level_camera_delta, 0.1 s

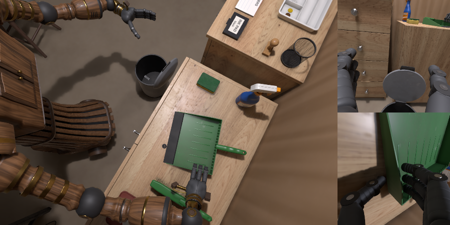R 122 910 -82, 24 78 57, 15 -61 78, 30, tips 0 -24 145, 23 23 146, 0 24 147, -23 24 146. L -136 993 686, 83 7 -55, -55 -1 -84, 126, tips 0 76 145, 23 -74 147, 0 -74 147, -23 -74 147. Camera 1740, -1 98 20, 100 1 0

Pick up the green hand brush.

R500495500500500500506t500494500i500504500m500504500r500504500 L500500500
